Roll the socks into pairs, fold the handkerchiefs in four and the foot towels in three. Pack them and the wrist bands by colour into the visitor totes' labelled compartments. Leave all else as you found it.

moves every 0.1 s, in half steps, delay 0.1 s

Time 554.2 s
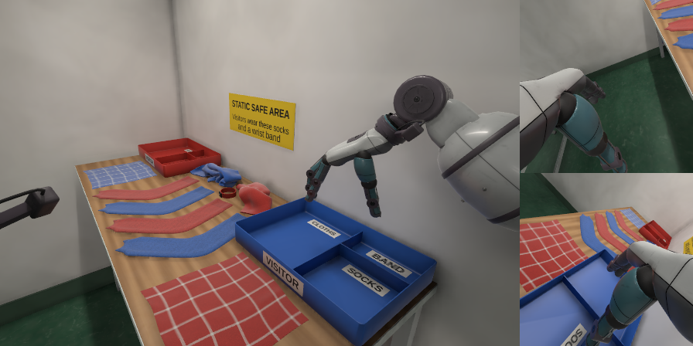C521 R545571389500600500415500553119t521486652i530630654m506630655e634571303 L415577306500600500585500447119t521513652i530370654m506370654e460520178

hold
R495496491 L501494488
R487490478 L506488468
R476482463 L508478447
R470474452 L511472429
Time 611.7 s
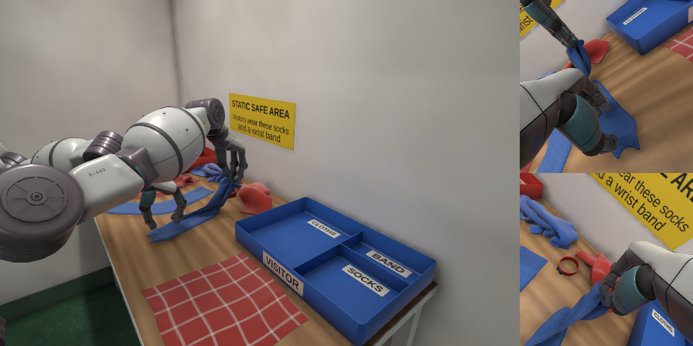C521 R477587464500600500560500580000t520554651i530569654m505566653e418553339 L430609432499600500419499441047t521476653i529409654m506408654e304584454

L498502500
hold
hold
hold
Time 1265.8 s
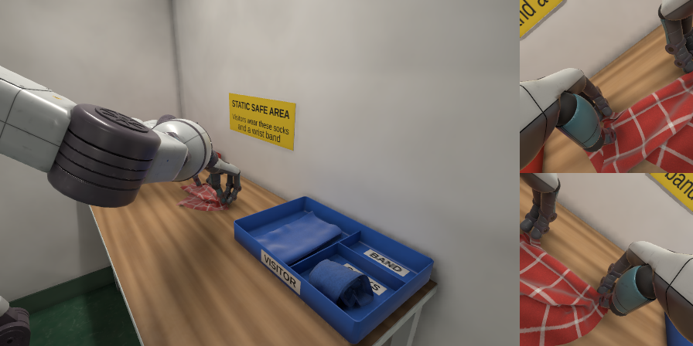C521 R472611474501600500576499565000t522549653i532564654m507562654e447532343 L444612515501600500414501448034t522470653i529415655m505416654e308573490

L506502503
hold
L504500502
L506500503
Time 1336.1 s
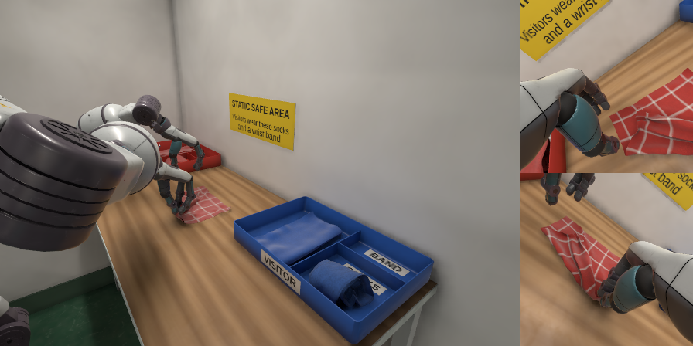C521 R436608447500600500575500566000t519550654i531562655m507563653e444532318 L431594505499600500417500445056t521480654i530404655m505404654e299573493

R495508495
hold
hold
hold
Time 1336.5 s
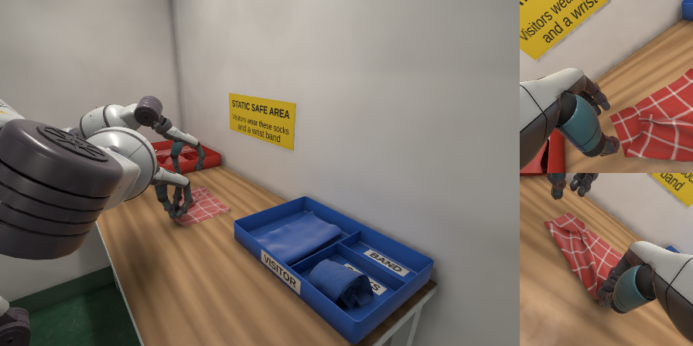C521 R435610446500600500575500566000t519550654i531562655m507563653e444533318 L431595506499600500417499444056t521480654i530404655m505404654e299573493

Rt506531486i498480491m500493496
Rt504512495i499502500m499506500
Rt503483500i500522501m499517501
Rt503470500i500530500m500531501
Rt503467501i500527499m500526501
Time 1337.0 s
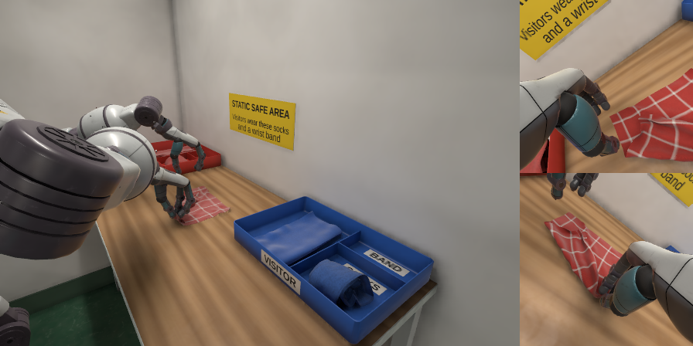C521 R435610446500600500575500566023t521537653i530580656m506581654e444533318 L431595506499600500417500444056t521480654i530404655m505404654e299573493

Rt500482500i500516499
hold
Rt499500500
Rt500501500
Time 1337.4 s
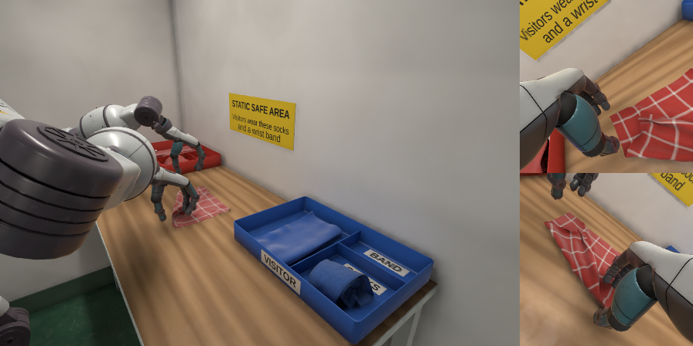C521 R435610446500600500575500566056t521520653i530596655m506596654e444533318 L431595506499600500417500444056t521480654i530404655m505404654e299573493

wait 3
R500498500 L502502500
R500490500
R504480502 L502504502
R511474509 L502504502
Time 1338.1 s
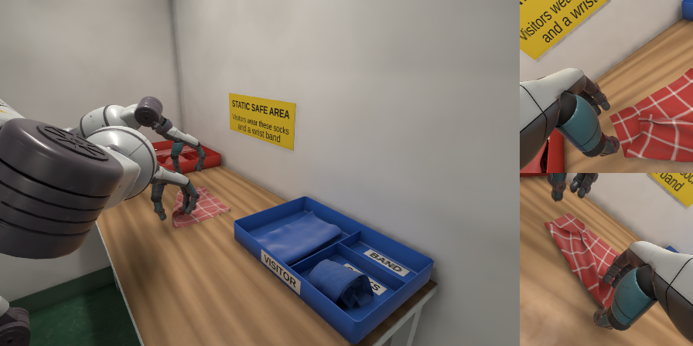C521 R435608446500600500575500566056t521520653i530596655m506596654e444532318 L432595506499600500417500444056t521480654i530404655m505404654e299573493

R516470514 L504506502500498500500
R520468519 L504506502
R524468521500498498500e512480516 L503508504
R523470523 L503508504
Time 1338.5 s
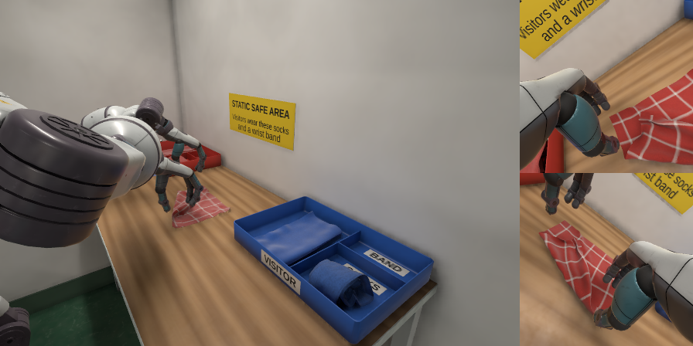C521 R439601449500600500575500566056t521520653i530596655m506596654e446529320 L432597506499600500417500443056t521480654i530404655m505404654e300573492

R525472523500498500500 L504506502500498498500
R525480523 L504506500
R527486525 L504506502
R529492526 L506506503
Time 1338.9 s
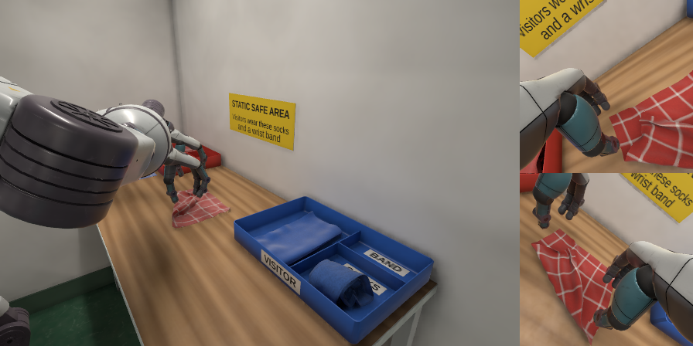C521 R444597454500600500574500567056t521520653i530596655m506596654e448527324 L433598507500600500418500443056t521480654i530404655m505404654e300574492

R531498528 L506506503
R533502528e505494523 L504508502500498500500
R533504530500498500500e507494525 L503506504
R535506530e505496525 L504506502
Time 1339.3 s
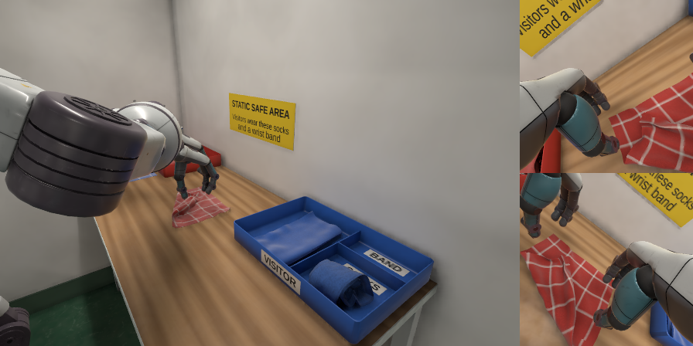C521 R451597460500600500574500567056t521520653i530596655m506596654e449526329 L434599508500600500419500442056t521480654i530404655m505404654e301574491

R533510528e501502524 L504508502
R535506530e501500522 L504506502
R533506530e501500524 L503506504500498500500
R533508530e501502524 L503508504
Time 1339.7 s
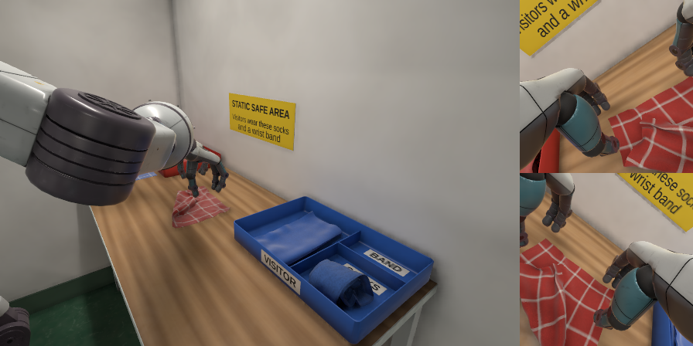C521 R458598466499600499574501567056t521520653i530596655m506596654e450526334 L435601508500600500419500442056t521480654i530404655m505404654e301574491

R531506528502498498500e501500524 L503506504
R529506526 L504504502
R526506521 L502504502
R518504516 L502504500
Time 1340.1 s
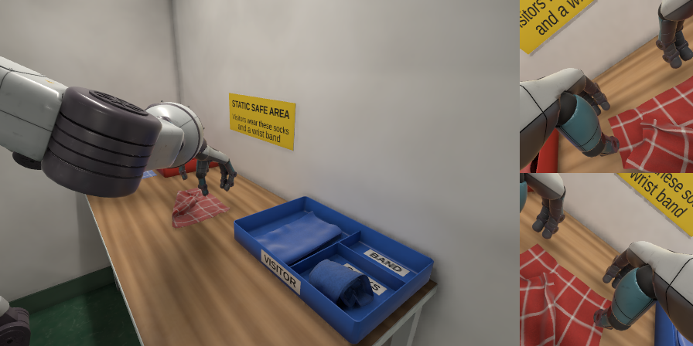C521 R464600472500600500573500568056t521520653i530596655m506596654e450526339 L436602509500600500419500441056t521480654i530404655m505404654e302574491

R511502511
L502500500
R502500500
hold
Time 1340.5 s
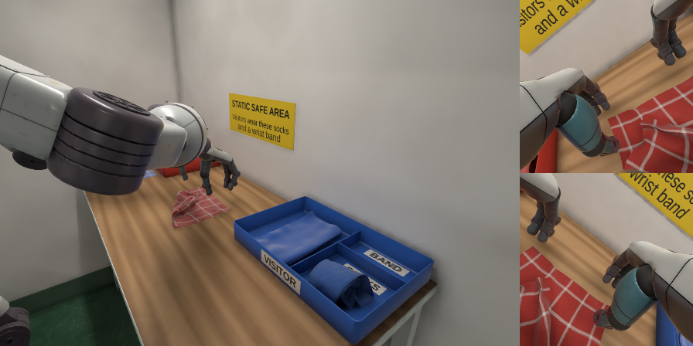C521 R466600473500600500573500568056t521520653i530596655m506596654e450526340 L436602509500600500419500441056t521480654i530404655m505404654e302574491

hold
R498508496 L500506498
R497516490500502500500 L502514496500502500500
R494524481500504500500 L503522494500504500500
R495526477500504500500 L503524494500506500500
